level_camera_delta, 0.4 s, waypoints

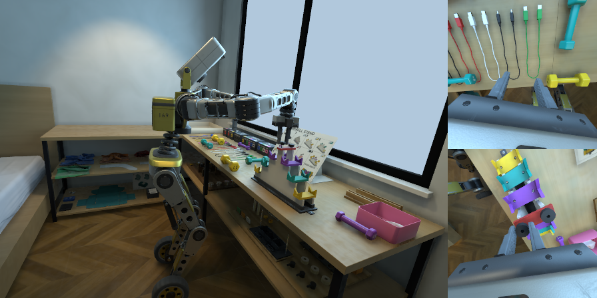R 290 211 1011, 0 100 0, 98 0 17, 26. L 94 260 1573, 0 100 0, 12 0 -99, 52. Base. Camera 471, 2 25 97, 100 -8 0

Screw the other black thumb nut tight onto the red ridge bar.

R500509500501500499474
